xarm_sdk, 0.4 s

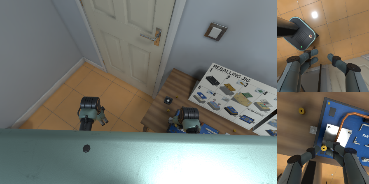R 285 -230 51, 0 0 -100, -22 -98 0, 15, tips 0 -17 145, 12 15 146, -12 15 146. L 306 231 82, -3 3 -100, 77 64 -1, 24, tips 0 21 145, 12 -20 147, -12 -20 146. Base. Camera 113 2 872, 44 1 -90, 3 -100 0
right.set_servo_cartesian([284.6, -229.7, 50.6, 179.9, 0.1, -12.5])
right.set_gripper_position(99)
right.move_thumb(0.0, -16.6, 145.2)
right.move_index(11.5, 15.1, 146.3)
right.move_middle(-11.5, 15.3, 146.4)
left.set_servo_cartesian([306.4, 231.2, 81.8, -179.5, -2.4, 130.1])
left.set_gripper_position(160)
left.move_thumb(0.0, 20.9, 145.2)
left.move_index(11.5, -19.8, 146.6)
left.move_middle(-11.5, -20.3, 146.5)
base.move(0.0, 0.0, 0.0)

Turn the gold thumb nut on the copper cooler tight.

right.set_servo_cartesian([282.9, -230.1, 51.0, 179.9, 0.2, 40.7])
right.set_gripper_position(103)
right.move_thumb(0.0, -16.2, 145.2)
right.move_middle(-11.5, 15.6, 146.3)
left.set_gripper_position(162)
left.move_thumb(0.0, 21.0, 145.2)
left.move_index(11.5, -20.0, 146.8)
left.move_middle(-11.5, -19.9, 146.6)
base.move(-0.1, 0.0, 0.0)
